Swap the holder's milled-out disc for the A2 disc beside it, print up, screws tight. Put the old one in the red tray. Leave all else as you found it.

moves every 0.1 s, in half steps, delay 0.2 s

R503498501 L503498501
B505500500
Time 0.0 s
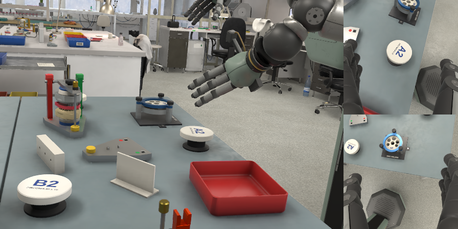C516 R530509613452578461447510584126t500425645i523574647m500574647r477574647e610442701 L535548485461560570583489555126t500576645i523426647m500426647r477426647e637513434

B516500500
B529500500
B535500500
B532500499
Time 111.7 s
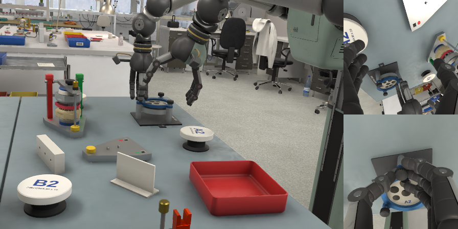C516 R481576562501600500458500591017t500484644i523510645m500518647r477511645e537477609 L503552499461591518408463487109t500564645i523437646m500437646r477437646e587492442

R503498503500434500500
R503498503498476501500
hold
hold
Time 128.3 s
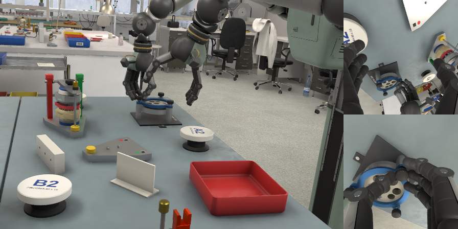C516 R481576562501600501414501551018t500484645i523512645m500519648r477511645e539471607 L503552499461591518408463487109t500564645i523437646m500437646r477437646e587492442

R501498504499522503500i500502500r500502500
R501500504498546501500t500499500m500501499
R501500502500570500500t500497500i500504500m500503499r500504500e492536501
R501498502500592500500t500492500i500507500m500506499r500508500
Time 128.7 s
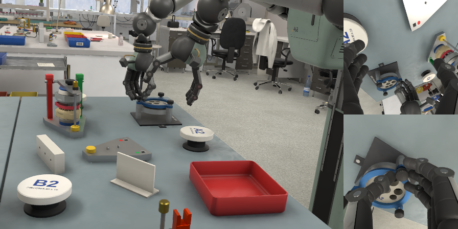C516 R481576562500600500422500562020t500483645i523513646m500520648r477512645e538472608 L503552499461591518408463487109t500564645i523437646m500437646r477437646e587492442

R501498504500606500500i500508501m500504499r500509501e492544501
R502498506500612500500t500495500m500501499
R502500506500614500500t500498500r500504501
R503498503498614501500
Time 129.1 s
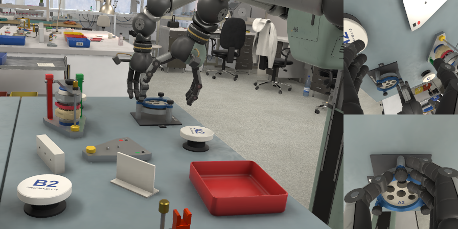C516 R481576562500600501481499598030t500476645i523520646m500524647r477519646e536480610 L503552499461591518408463487109t500564645i523437646m500437646r477437646e587492442

R505498502498612501500i500501500m500499500
R503500503500614500500e499518487
R501500504500616500500r500501500
R503498503498612501500e503508490
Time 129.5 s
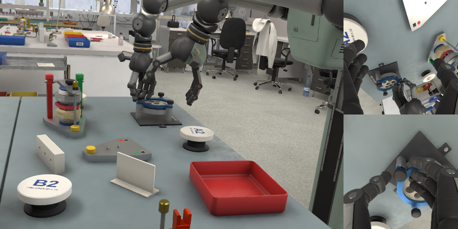C516 R481576562500600501563499578030t500475645i523522646m500523647r477522646e535485610 L503552499461591517408463487109t500564645i523437646m500437646r477437646e587492442

R505498502498616501500e500500496
R503496503498614501500e505496490
R504498505500614500500e503506486
R503498503498614501500e503510490
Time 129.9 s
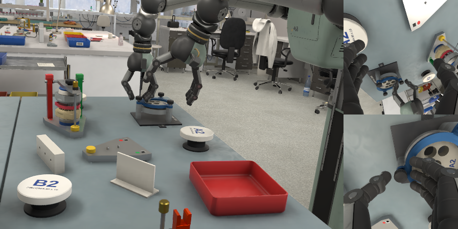C516 R481576562500600501600500503030t500475645i523522646m500523647r477523646e535485610 L503552499461591517408463487109t500564645i523437646m500437646r477437646e587492442

R505500502498616501500e502506493
R504498505497612499500e505504490
R503498503497612499500e503502490
R505498502498614501500
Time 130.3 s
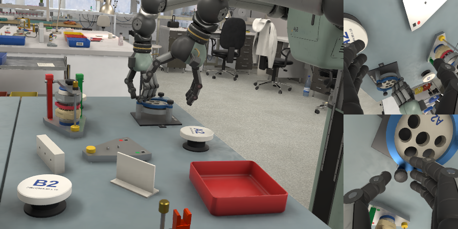C516 R481576562500600501567500426030t500475645i523522646m500523647r477523646e535485609 L503552499461591518408463487109t500564645i523437646m500437646r477437646e587492442

R505498502500616500500e499510492
R504498505500614500500e502504489
R503498503498614501500e503498492
R503500503498614501500
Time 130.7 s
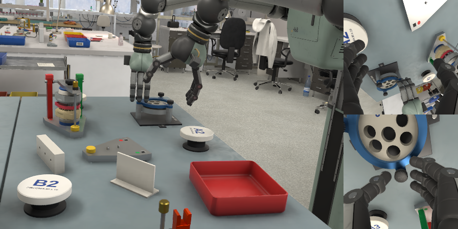C516 R481576562501600501489501401030t500475645i523522646m500523647r477523646e535485609 L503552499461591518408463487109t500564645i523437646m500437646r477437646e587492442

R504498505498614501500e502506495
R504500505498616501500e502500495
R503496503498614501500e505504490
R503498503498616501500
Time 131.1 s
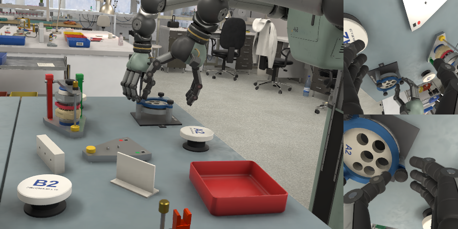C516 R481576562500600501418501443030t500475645i523522646m500523647r477523646e535485610 L503552499461591518408463487109t500564645i523437646m500437646r477437646e587493442

R503500503498606501500
R504500505500568500500
R504498505500524500500
hold
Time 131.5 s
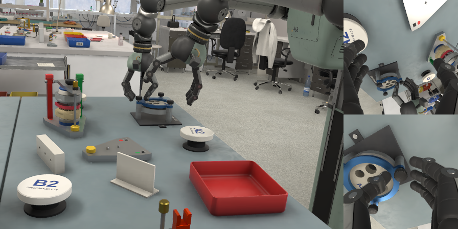C516 R481576562500600500402500519030t500475645i523522646m500523647r477523646e535488610 L503552499461591517408463487109t500564645i523437646m500437646r477437646e587492442

hold
R506498504500498500500t500501500i500499500m500498500r500499500
R506498504499494498500t500505500i500495500m500495500r500496500
R505498502499488498500e502492489
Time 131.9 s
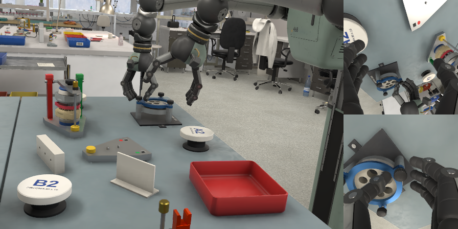C516 R481576562500600501403500524030t500475645i523522646m500523647r477523646e535488610 L503552499461591518408463487109t500564645i523437646m500437646r477437646e587492442

R505498502500478500500t500505500m500495500r500496500
R505498502500454500500t500505500i500495500m500495500r500496500
R505498502500430500500t500505500r500496500
R505498502500408500500t500502499i500499500m500498499r500499500
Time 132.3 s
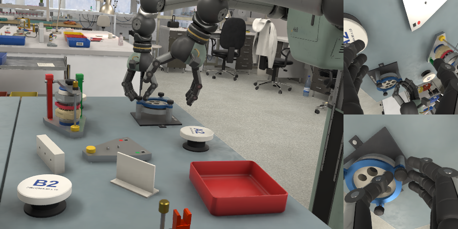C516 R481576562501600501400501510021t500480645i523518646m500518647r477519646e535486610 L503552499461591518408463487109t500564645i523437646m500437646r477437646e587492442

R505498502500394500500t500510496i500496498m500493497r500496498
R505498502500388500500t500517492i500493497m500489496r500493497
R505498502500386500500t500517492i500492497m500488496r500492497
R504498500500386500500i500493498m500485495r500493498e506476489
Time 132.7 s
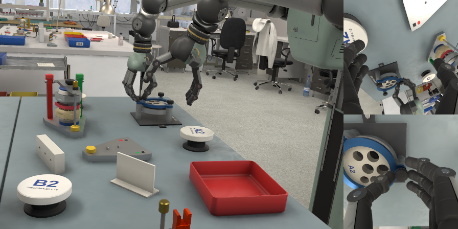C516 R481576562501600501419501442017t500484644i523514646m500518647r477515645e536482610 L503552499461591518408463487109t500564645i523437646m500437646r477437646e587492442

R504498500500384500500t500513494i500496499m500483494r500496499
R506496500500386500500t500512496r500499500
R506496500499384498500t500511496i500500501e503498490
R508498499499386498500t500510497i500501501m500484495r500501501e500514489
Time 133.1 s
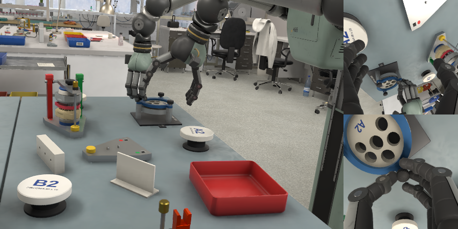C516 R481576563501600501501501400016t500486643i523506643m500519647r477507643e537476609 L503552500461591518408463487109t500564645i523437646m500437646r477437646e587492442

R508500499500384500500t500510496i500502501m500486496r500502501e500512494
R509498501500384500500t500508497i500502501m500489497r500502501e501510491
R509498501500386500500t500507497i500503501m500490497r500503501e501510491
R509500501500386500500t500506498i500503501m500491497r500503501e501508491
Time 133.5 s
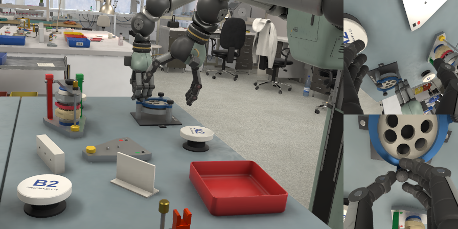C516 R481576562501600501570500428016t500485644i523507644m500518647r477509644e537477609 L503552499461591517408463487109t500564645i523437646m500437646r477437646e587492442

R510500503500386500500t500506498i500503501r500503501e501508491
R508498503500386500500e501508491
R508500505500386500500e501508491
R507500506500386500500t500508497e501508491
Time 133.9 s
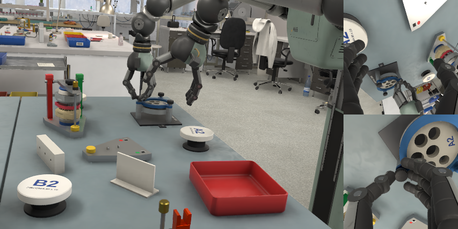C516 R481576562501600501600499506017t500483645i523510645m500517647r477512645e537477609 L503552499461591518408463487109t500564645i523437646m500437646r477437646e587492442

R506498504500386500500e501508491
R506498504500388500500t500509497e501508491
R506498504501388502500e500504496
R506500504501386502500r500499500e500504496
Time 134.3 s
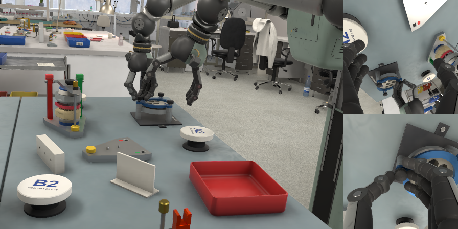C516 R481576562501600500552499586017t500483645i523511645m500517647r477512645e537477609 L503552499461591518408463487109t500564645i523437646m500437646r477437646e587492442

R504500505500386500500i500500499e500506496
R504498505500384500500e501508491
R504498505500386500500
R504498505500386500500
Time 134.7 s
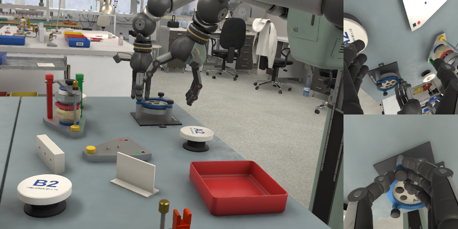C516 R481576562501600500479500598017t500483645i523511645m500517647r477512645e537476609 L503552499461591518408463487109t500564645i523437646m500437646r477437646e587492442

R503498503500394500500i500500501m500490497
R503498503500434500500
hold
R503498503t500505498m500491497
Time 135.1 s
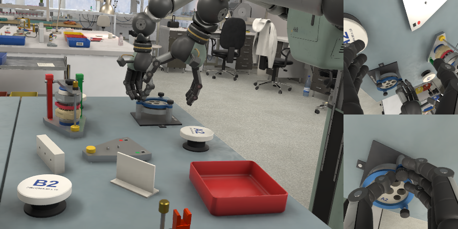C516 R481576562501600501416501554017t500484644i523511645m500518647r477511645e538472607 L503552499461591518408463487109t500564645i523437646m500437646r477437646e587492442

Rr500501500
Rt500504499i500501500
R503496503t500503499m500492497
hold
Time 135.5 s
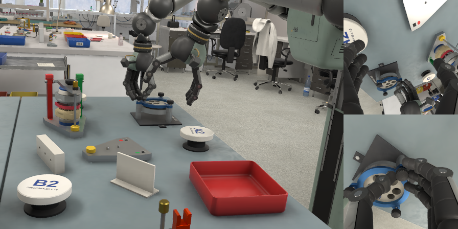C516 R481576562501600501413501550017t500484644i523511645m500519647r477512645e538471607 L503552499461591518408463487109t500564645i523437646m500437646r477437646e587492442

R503496503m500491497r500501501
Rt500504498m500490497
Rt500505498
Ri500499500r500499500
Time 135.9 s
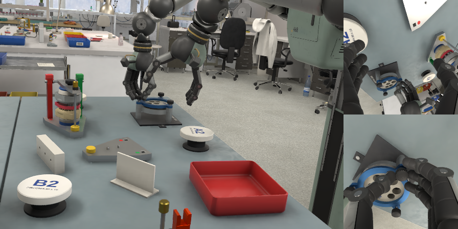C516 R481576562501600501414501550017t500484645i523512645m500518647r477513646e538471608 L503552499461591518408463487109t500564645i523437646m500437646r477437646e587492442

Rt500506498
hold
R503498501
R501498502
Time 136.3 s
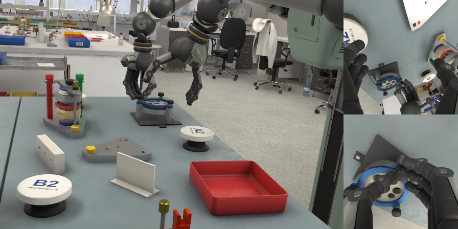C516 R481576562501600501414501550017t500483645i523511645m500518647r477512646e538471608 L503552499461591518408463487109t500564645i523437646m500437646r477437646e587492442

R501498502
hold
hold
Rt500505499
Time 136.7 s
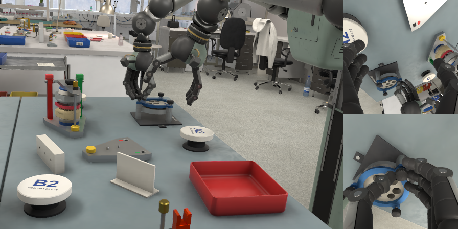C516 R481576562501600501414501550017t500483645i523511645m500518647r477512646e538471607 L503552499461591518408463487109t500564645i523437646m500437646r477437646e587492442

R503498503500498500500t500503499m500495499
R503500503500496500500t500500499m500499500
R503500503498494501500t500499500i500501500m500501500r500501500
R503500503498494501500
R503498503500494500500t500499500i500502500m500501499r500502500
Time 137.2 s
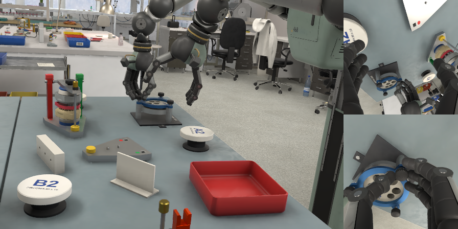C516 R481576562501600501413501549018t500483645i523511645m500519648r477512646e538471607 L503552499461591518408463487109t500564645i523437646m500437646r477437646e587492442

Rt500498500i500502500r500502500
R503498501500498500500t500495500i500506500m500505500r500506500
R501496502t500491500i500511501m500507500r500510501
R501494504t500489500i500514501m500509500r500513501
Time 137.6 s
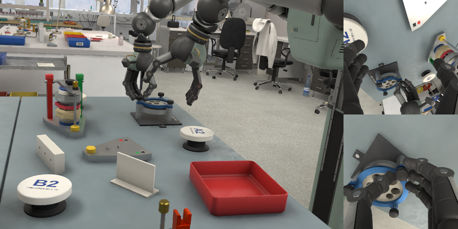C516 R481576562501600500411501545021t500481645i523513645m500520647r477514646e539471607 L503552499461591518408463487109t500564645i523437646m500437646r477437646e587492442

R501492504t500488500i500515501m500510500r500514501
R503492503t500487500i500514500m500511499r500514500
R503490503t500487500i500513500m500511499r500513500
R503488503501502502500t500487500i500513500m500512500r500512500
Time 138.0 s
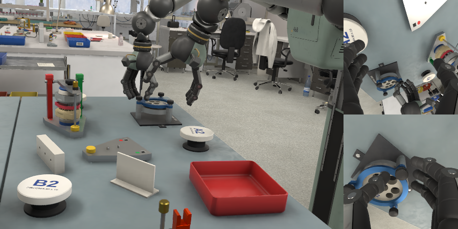C516 R481575562501600500411501545043t500470645i523528647m500530647r477528647e539471607 L503552499461591517408463487109t500564645i523437646m500437646r477437646e587492442

R501486504501506502500t500487500i500512500m500512500r500512500
R501484504500514500500t500487500i500512500m500512500r500512500
R503482503499522498500t500487500i500512500m500512500r500512500
R505482502500530500500t500487500i500512500m500512500r500512500
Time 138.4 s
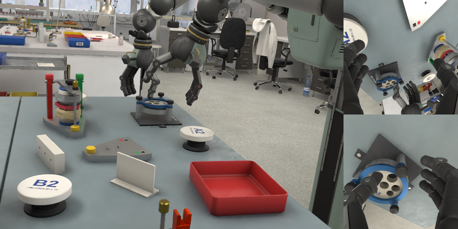C516 R481573562501600501412500548070t500456645i523542647m500544647r477542647e539469608 L503552499461591518408463487109t500564645i523437646m500437646r477437646e587492442

R508480505500538500500t500487500i500512500m500512500r500512500
R513482506498546501500t500486500i500512500m500512500r500512500
R518486508500552500500t500487500i500512500m500512500r500512500
R523490508500558500500i500510500m500509500r500510500
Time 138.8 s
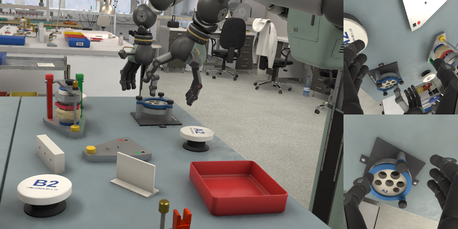C516 R482569562501600500430500572103t500440645i523559647m500560647r477559647e539468610 L503552499461591518408463487109t500564645i523437646m500437646r477437646e587492442

R526498507500560500500t500493499r500506499
R527502509500562500500m500501500
R526504507500562500500t500498500
R524504508500560500500t500499500
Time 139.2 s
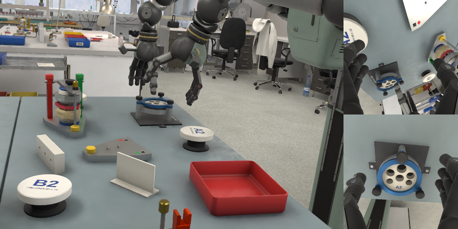C516 R486568563500600501463500593121t500431645i523568647m500569647r477568647e537468616 L503552499461591518408463487109t500564645i523437646m500437646r477437646e587492442

R524504508500562500500
R522502507500562500500
R520502507500562500500
R517502506498560501500
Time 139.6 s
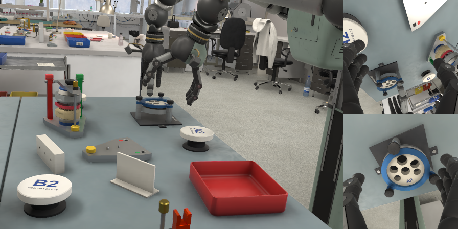C516 R491569565500600501509499600121t500430645i523569647m500569647r477568646e536470621 L503552499461591518408463487109t500564645i523437646m500437646r477437646e587492442

R517502504498558501500
R515502505500556500500
R512500504500548500500e500502500
R512502504499540498500e501498502
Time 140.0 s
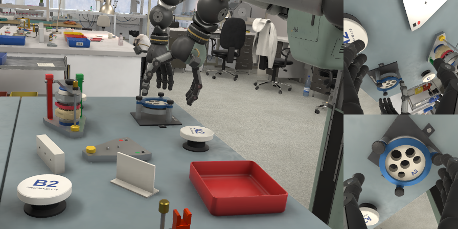C516 R495569565500600501552499586122t500430645i523569647m500569647r477568646e534474625 L503552499461591518408463487109t500564645i523437646m500437646r477437646e587492442

R510500505500534500500
R508500505500526500500
R508500503500518500500
R505508502500510500500
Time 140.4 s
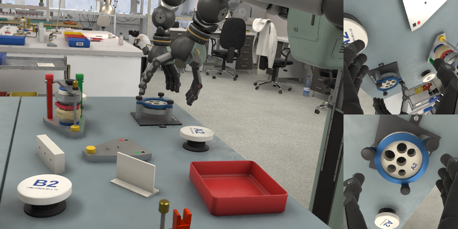C516 R496570566500600501574499567122t500430645i523569647m500569647r477568646e534473626 L503552499461591518408463487109t500564645i523437646m500437646r477437646e587492442

R503520503
R501534504
R501540502
R503538501
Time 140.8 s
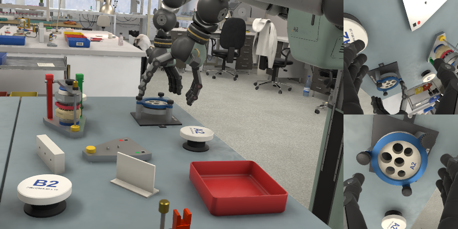C516 R497573566500600501578499562122t500430645i523569647m500569647r477568646e534476626 L503552499461591518408463487109t500564645i523437646m500437646r477437646e587492442

R503528501
R503516503
hold
hold
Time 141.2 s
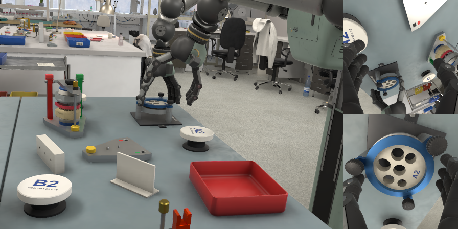C516 R497581566501600501578499562122t500430645i523569647m500569647r477568646e533480625 L503552499461591518408463487109t500564645i523437646m500437646r477437646e587492442

hold
Rt500504500i500497500m500498500r500496500
Rt500505500i500496500m500496500r500494500
Rt500505500i500496500
Rt500503500i500496500m500497500r500495500
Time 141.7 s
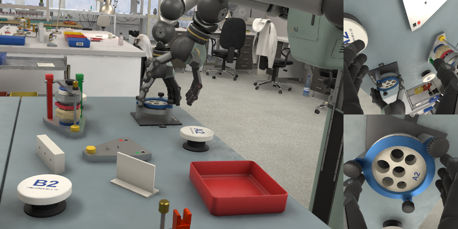C516 R497581566500600501578499562117t500432645i523566647m500567647r477565647e533480625 L503552499461591518408463487109t500564645i523437646m500437646r477437646e587492442

Rt500502500i500496500m500497500r500495500
Rt500502500i500496500m500497500r500495500
Rt500503499i500496499m500497499r500495500
Rt500503499i500496499m500497499r500494500
Rt500498500i500496500m500496500r500494500
Ri500495500m500495500r500494500
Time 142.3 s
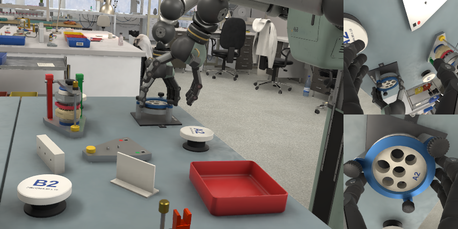C516 R497581566500600501578499562107t500437645i523559647m500561647r477557646e533480625 L503552499461591518408463487109t500564645i523437646m500437646r477437646e587492442

Ri500494500m500499500r500494500
Ri500495500m500501500r500494500
Rt500503500i500499500m500499500r500499500
Rt500516502i500495501m500493501r500495501
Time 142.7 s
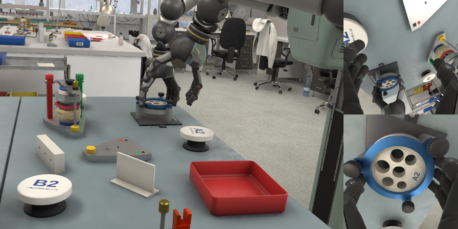C516 R497581566500600501578499562107t500433645i523555646m500558647r477551646e533480625 L503552499461591518408463487109t500564645i523437646m500437646r477437646e587492442

Rt500528502i500489501m500487501r500489501
Rt500536500i500482501m500483501r500483500
Rt500534500r500482499
Ri500480500m500481501r500480499
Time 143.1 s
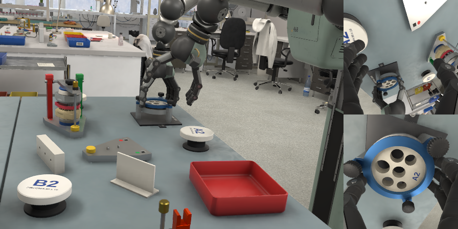C516 R497581566500600501578499562102t500438645i523555647m500557647r477551647e533480625 L503552499461591518408463487109t500564645i523437646m500437646r477437646e587492442

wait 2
R501496504
R501494504
R503490503
R503486501
R503486501
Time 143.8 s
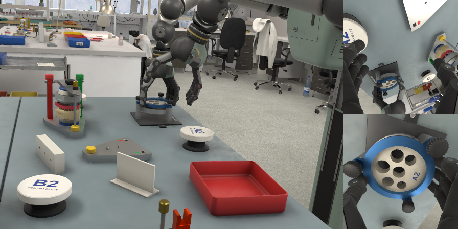C516 R497580566500600501578499562102t500438645i523554647m500557647r477550647e533480625 L503552499461591518408463487109t500564645i523437646m500437646r477437646e587492442

R503488501
hold
hold
hold
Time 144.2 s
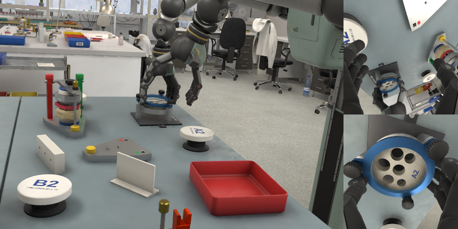C516 R497579566500600502578499562102t500437645i523554646m500557647r477550647e533479625 L503552499461591518408463487109t500564645i523437646m500437646r477437646e587492442

hold
R501484504e500504494 L499500515499500498500e485486510
R500468504e503484501 L499500530499500496500e474474521
R496448519e504466511 L496498555495500493500e456464536
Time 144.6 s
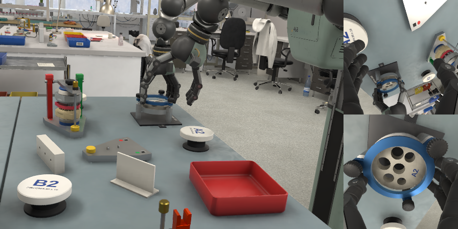C516 R497578566500600501578499562102t500437645i523554646m500557647r477550647e533479626 L503552500461591517408463487109t500564645i523437646m500437646r477437646e586491443

R491438538e509452522 L495500575495500491500e438456556
R482454565e510458537 L492502595493498488500e424442575
R475482585e506478549 L491502602490498487500e421436595
R471498595e504494554 L488502606490500485500e424440607
